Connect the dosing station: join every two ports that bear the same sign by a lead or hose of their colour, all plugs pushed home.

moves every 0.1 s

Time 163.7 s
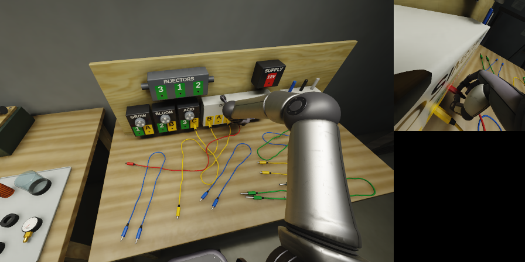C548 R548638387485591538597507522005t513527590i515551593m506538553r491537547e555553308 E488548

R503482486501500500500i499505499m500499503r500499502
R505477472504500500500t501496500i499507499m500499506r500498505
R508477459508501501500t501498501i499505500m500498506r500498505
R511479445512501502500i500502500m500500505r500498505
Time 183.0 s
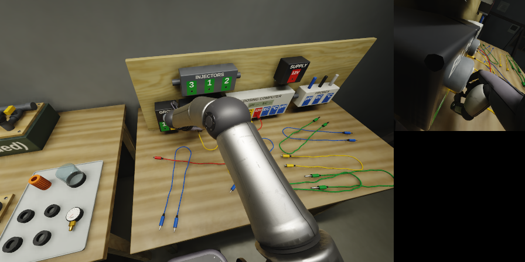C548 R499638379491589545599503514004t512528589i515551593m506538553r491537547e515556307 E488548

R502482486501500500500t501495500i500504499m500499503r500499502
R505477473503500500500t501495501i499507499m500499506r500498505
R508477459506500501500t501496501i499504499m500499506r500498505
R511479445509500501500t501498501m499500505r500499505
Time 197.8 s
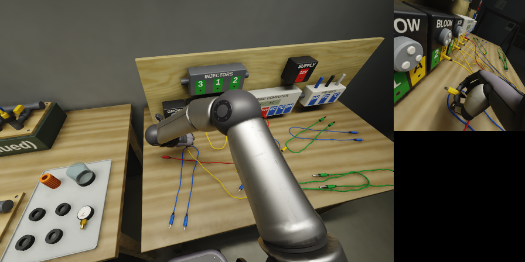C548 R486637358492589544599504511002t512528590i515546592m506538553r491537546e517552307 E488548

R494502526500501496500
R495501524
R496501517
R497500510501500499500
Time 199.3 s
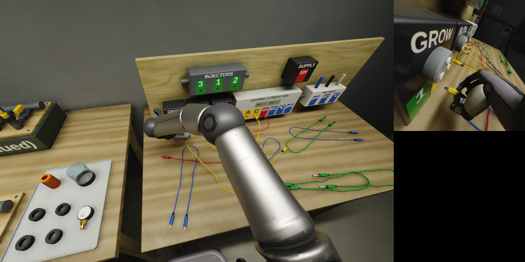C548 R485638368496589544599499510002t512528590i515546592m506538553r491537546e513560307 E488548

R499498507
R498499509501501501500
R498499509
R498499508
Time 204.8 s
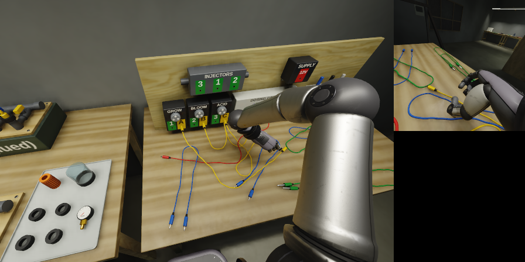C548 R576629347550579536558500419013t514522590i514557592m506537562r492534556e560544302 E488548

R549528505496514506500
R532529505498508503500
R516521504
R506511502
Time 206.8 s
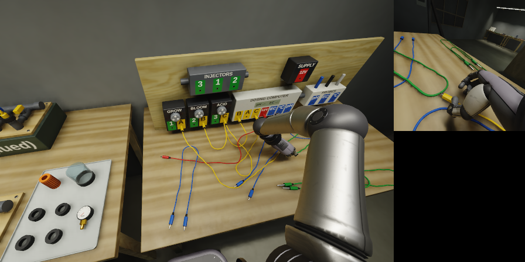C548 R598646353544583535562500421013t514522590i514557592m506537562r492534556e568558304 E488548

R503512502500498500500
R501509500
R500506499
R501505498
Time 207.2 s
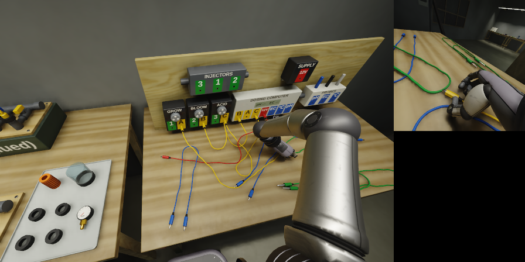C548 R600650353543583535563500423013t514522590i514557592m506537562r492534556e567561305 E488548

R501504497
R502503497
hold
hold
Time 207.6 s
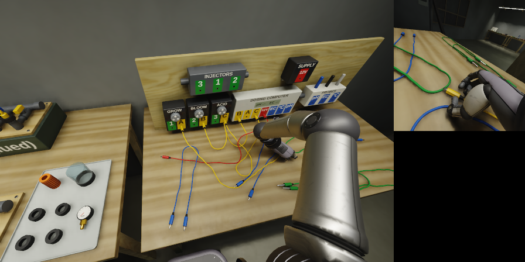C548 R600652353543583535563500423013t514521590i514557592m506537562r492534556e568562305 E488548

hold
Rt500505500i500495500
hold
Ri501495500
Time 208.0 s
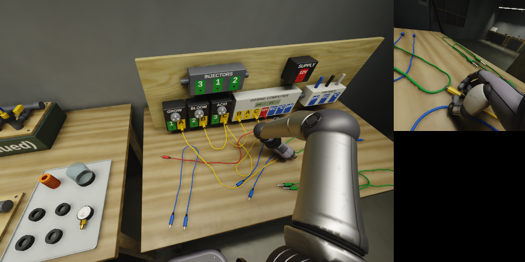C548 R600652353543583535563500423007t514525590i515553592m506537562r492534556e568562305 E488548

Ri501495500
R499499499i501495500
Rt500502500i500495500
Rt501501500i500499500
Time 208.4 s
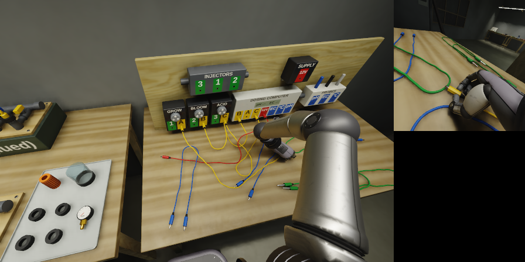C548 R600652353543583535563500422003t514527591i515548592m506537562r492534556e568562305 E488548

Rt501501499i501497498r500500499
Rt501505497i502493496m500500498r500500497
Rt501508495i502491494m500500497
Rt501508496i501492495r500500498
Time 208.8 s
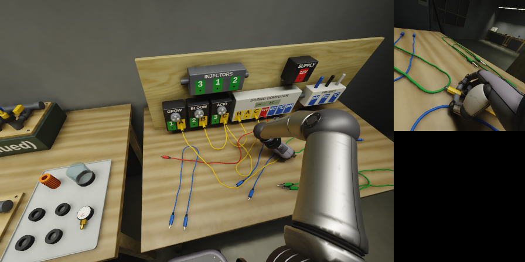C548 R600652353543583535563500423002t515527590i517547591m506537560r492534553e568562305 E488548

Rt501510496i500491495m500500497r500500498
R499498499r500500498
R499496499m500500497r500500498
R500494499r500500498
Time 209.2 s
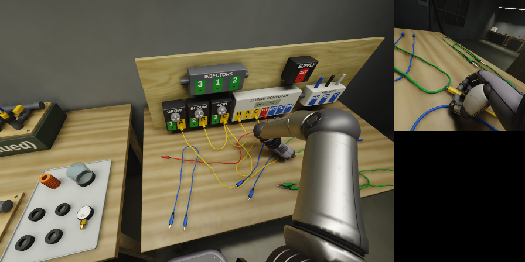C548 R600651353543583535563500423002t514528590i515547592m506537556r492534551e568562305 E488548

R500492499
R500493499m500500498r500501498
hold
hold
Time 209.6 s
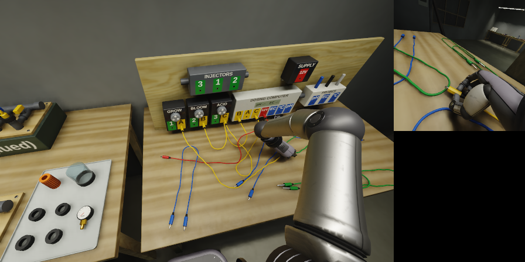C548 R600649352543583535563500423002t514528590i515547592m506537554r492535548e568560304 E488548

Rm500501498r500501498
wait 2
R499488499501500499500t502515492i503485491m500500501
R499478499502500498500t504521487i505480485r500500501
R498469499506500493500t504522486i505480484
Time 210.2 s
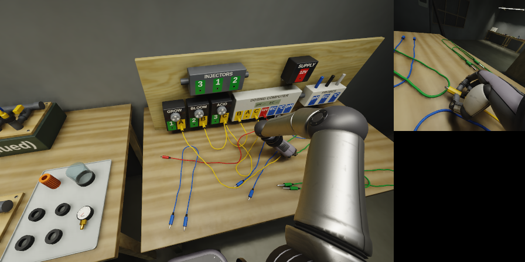C548 R600647352544582536563500423002t514528590i516547592m506538553r492536547e569558304 E488548

R496468498510499488500t503520489i504482487m500500499r500501500
R489471500513492485500t502515492i503485490m500501498r500501498
R482476503513483487500t502511494i503489493e482474498
R474483505510474492500i502488493r500500499
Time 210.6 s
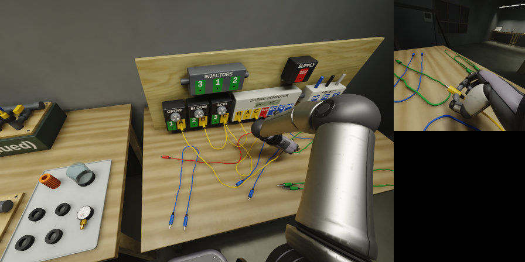C548 R599638353551572547567501426002t515528591i516547592m506538552r492537546e565550302 E488548

R470488507506469498500
R468492508501466502500
R467493509498465503500t501513494i502487492m500499501r500500501
R467493509495465504500
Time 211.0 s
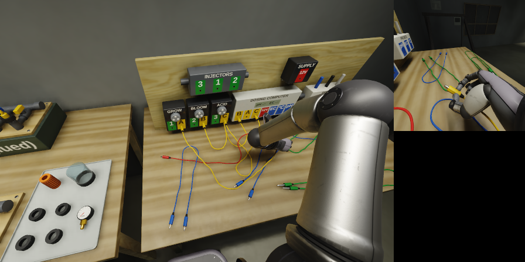C548 R587633357529567568591503459002t515528590i516547592m506538552r492537546e563542299 E488548

R467493509493466504500t502513493i502487491
R468493510491466504500t502514492i503486491
R469494511489467503500
R471497517487470502500t502514493
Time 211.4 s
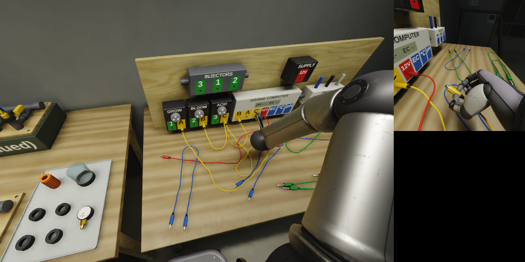C548 R576632360498575567600505497002t515528591i515547592m506538553r492537547e564536295 E488548

R473501523484474500500
R479508531483482499500
R485512534485490498500
R490511526490496499500
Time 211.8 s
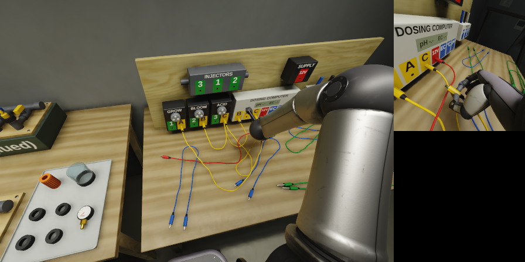C548 R568634369485586549598506519002t515528591i515547592m506538553r492537547e557536298 E488548

Rt502516491i503485489
Rt502517490i504484488
hold
hold
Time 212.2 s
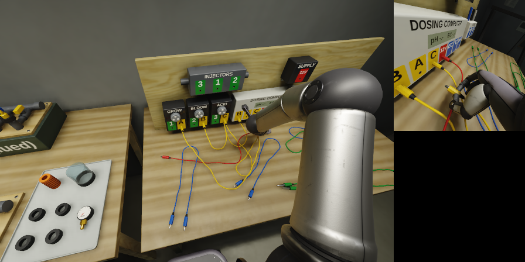C548 R566636372484588545598507520002t515528591i515547592m506538553r492537547e554538301 E488548

hold
R500499500
R500499501499500500500
R500499506493502504500
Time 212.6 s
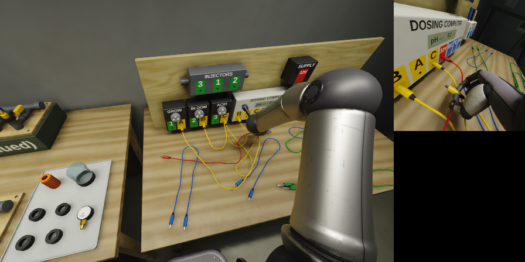C548 R567636373484588545598507520002t515528591i515547592m506538553r492537547e554539301 E488548

R498500513485503509500
R497501520478504514500
R496502524476503517500t502518489i504483487
R495502526479501515500t503520487i505481485
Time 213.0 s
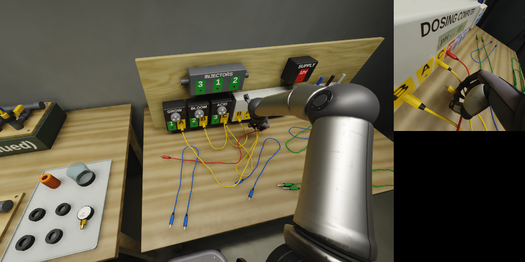C548 R566637379473593525596525511002t515528591i515547592m506538553r492537547e561546302 E488548

R494502525486500511500t503522486i505479483
R494500518493500506500t503523485i505479482
R497500509498500503500
Rt503521486i505480484
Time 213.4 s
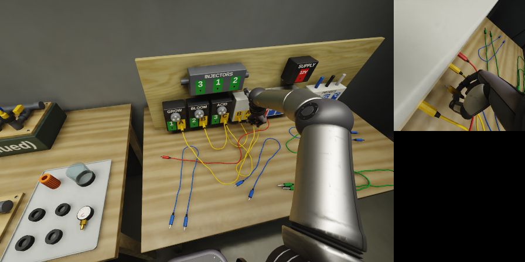C548 R564638384465592516594534509001t515528591i516547593m506538553r492537547e562556306 E488548

Rt502517490i504483488m500501499r500500499
Rt502513493i503487491
Rt501511494i502488492
R499499499503499500500
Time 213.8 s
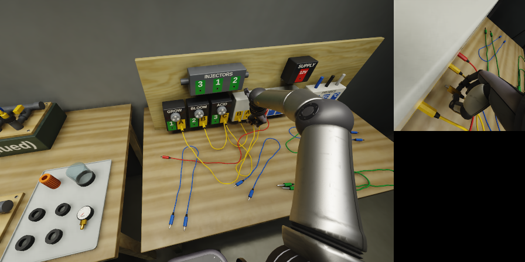C548 R564638384465592516594534509002t515528591i517547593m506538552r492537546e562557306 E488548

R499499499508498501500i502488492r500500501
R500499498513497502500
R500499497516496502500
R499500497514497502500
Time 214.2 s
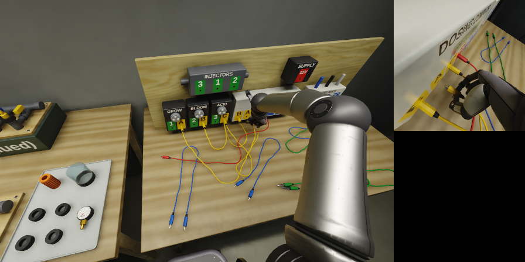C548 R564638385463589528593533517002t514528591i516547593m506538552r492537547e565553304 E488548

hold
hold
R499499499t502513493i502487491m500499501
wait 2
Ri502486491
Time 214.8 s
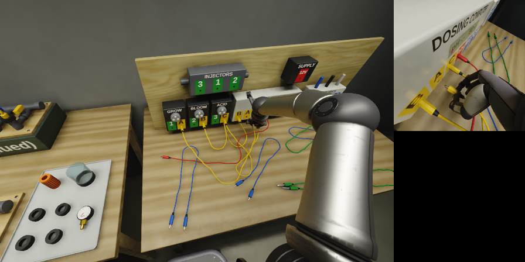C548 R564638385462587532592534520002t514528591i516547593m506538553r492537547e566551303 E488548

hold
R500499499
hold
R500499498
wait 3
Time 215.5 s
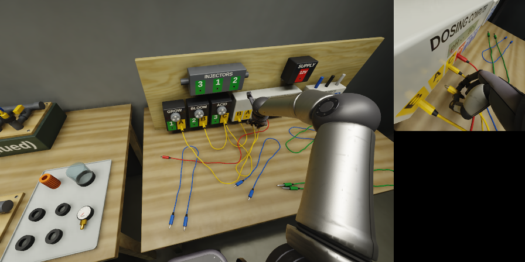C548 R564638384462587532592533520002t514528591i516547593m506538553r492537547e566551303 E488548

R499498504498501500500
R497498509496502500500
R497499511
R496499510
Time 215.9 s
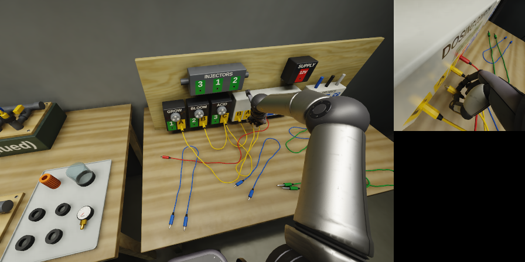C548 R564638387462588529592534517002t514528591i516547593m506538553r492537547e565553304 E488548

R497499507
R497499505
R497499505t502515492i503484490
R496500506
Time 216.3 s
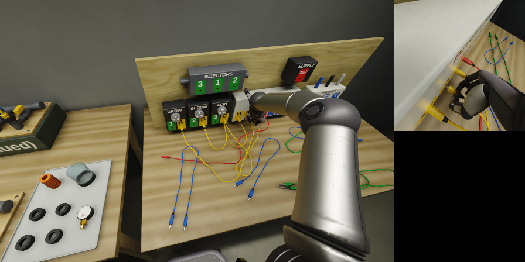C548 R563638389462588529593534517002t514528591i516546593m506538553r492537547e563555306 E488548

R495500507
R494500507t503518490i504483487
R493500508t503520488i504481485
R492500509t504522486i505479483
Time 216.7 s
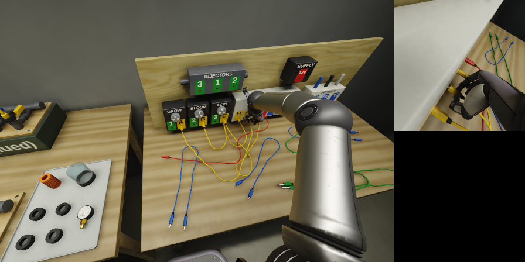C548 R562638391463588529593534516001t513528591i515547593m506538553r492537547e562557307 E488548

R493498511t505523484i506478481
R493498512
R495499511
R495500509501499501500
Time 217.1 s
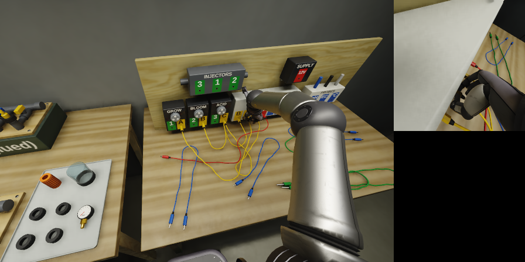C548 R561638393463588529593534515001t513529590i515547593m506538553r492537547e560559309 E488548

hold
R494502508
R493502508
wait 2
R495501505
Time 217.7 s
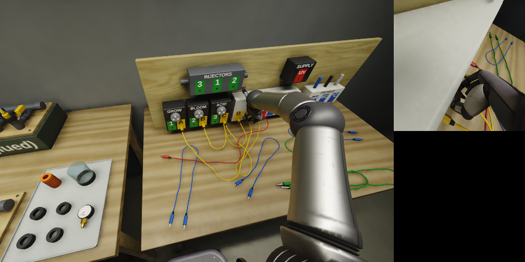C548 R561638393463588530593534515000t512529590i515547593m506538553r492537547e560559309 E488548

R496500503t504518489i504481486
R498500500t501506497i501492496
R499499498t500499500i500501500
R499499498t500498500i500502500
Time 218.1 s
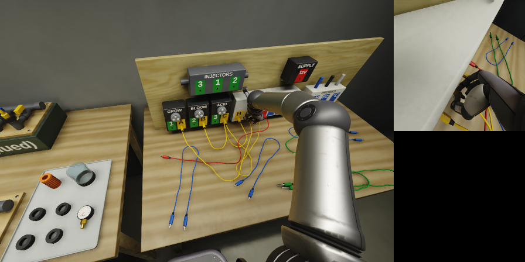C548 R562638392463588530593534516001t512529590i515548594m506538553r492537547e562558307 E488548

R499498497t500496500i500503500
R501491493t500495500i500503499
R503483486501500501500t501496500i500505498m500499503r500499502e508478489
R506477473505502501500t501495500i499508498m500499506r500498505
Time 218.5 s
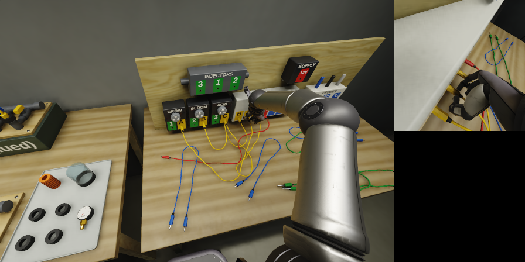C548 R562635389462588530592534517008t513524590i515553593m506537553r492536547e563554305 E488548

R507477460509503501500t501497500i499506499m500499506r500498505
R509479448513505502500i499502500m499500505r500499505
R511482442515505503500m499500504r500499504
R511484441515506503500t501500500i500499500
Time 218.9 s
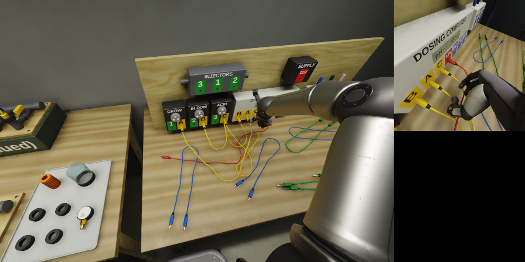C548 R566628376463582543593533517013t513521590i514558592m505536561r492534554e566537294 E488548

R511487443513506504500
R507490457510505503500r500500501
R503495475
hold
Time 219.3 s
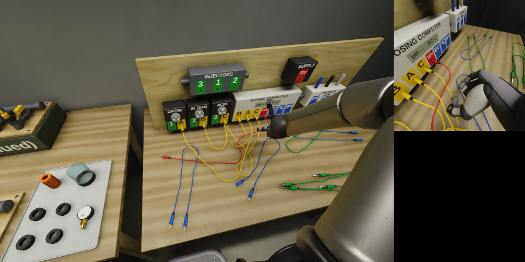C548 R569624361463574556592534516013t514522590i514557592m505536562r492534555e568528284 E488548

hold
hold
R499499500500500500500
B500499500
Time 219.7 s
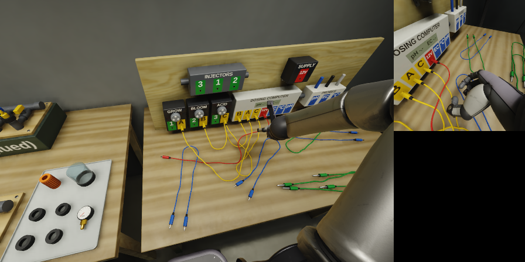C548 R569624360463574556593534516013t514522590i514557592m505536562r492534556e569528284 E488548

B499496502
B496489506
B493481510
B491473514
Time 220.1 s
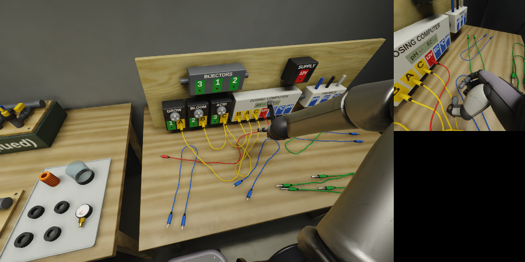C548 R569624360463574556593534516013t514522590i514557592m505536562r492534556e570528283 E488548

B489467517
B487460520
B485454524
B483448527
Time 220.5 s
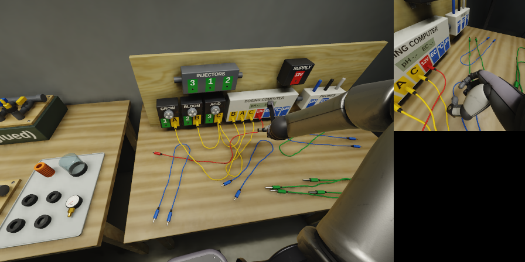C548 R569624361463574556593534516013t514522590i514557592m505536562r492534556e570528284 E488548

B482443529
B481439531
B480435533
B478433535
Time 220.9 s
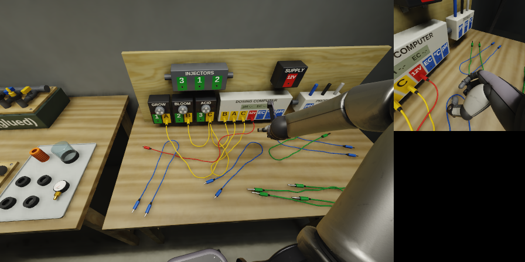C548 R569624361463574556592534516013t514522590i514557592m505536562r492534556e569528284 E488548

B478431536
R499499499 B478429537
B478429536
B478430536
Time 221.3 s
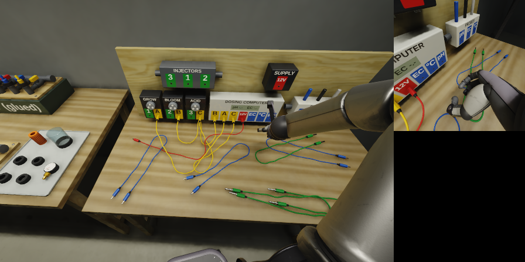C548 R569624361463574556592534516013t514522590i514557592m505536562r492534556e569528284 E488548

B478431535
B479433535
B480436533
B481440531
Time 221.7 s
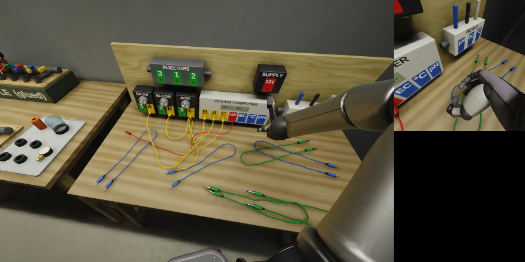C548 R569624361463574556592535516013t514522590i514557592m505536562r492534556e568528284 E488548

B482445528
B484450526
B486456523
B488462520
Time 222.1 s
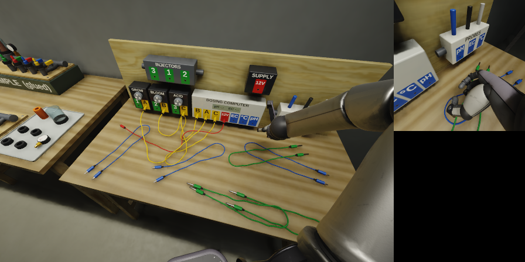C548 R568624361463574556592535516013t514522590i514557592m505536562r492534556e568528284 E488548

B490469516
B492476512
B494484508
B497492505
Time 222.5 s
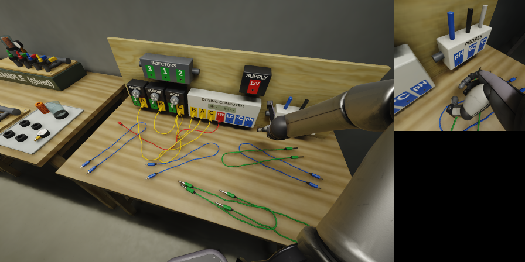C548 R568624360462574556592535516013t514522590i514557592m505536562r492534556e568528284 E488548

hold
hold
hold
hold
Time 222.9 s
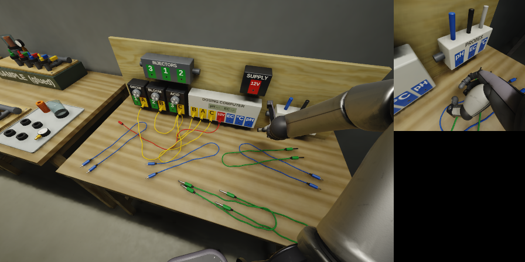C548 R569624360463574556592534516013t514522590i514557592m505536562r492534556e569528284 E488548

hold
hold
hold
R502500496502507499500t500499501i500501500
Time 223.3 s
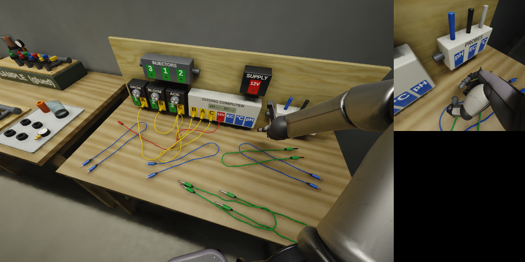C548 R569624360463574556593534516013t514522590i514557592m505536562r492534556e569528284 E488548

R505502493504515497500
R508503489506525495500t500499500
R510504487507532493500
R511505486507536492500
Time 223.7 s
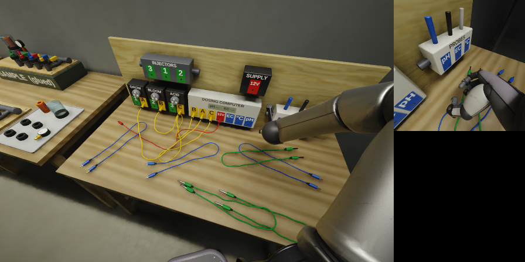C548 R573625358485571569595529491014t514521590i514558592m505536562r492534556e569529285 E488548

R511505486506537491500
R512506486503537491500
R513505486500537491500
R514505487498538492500
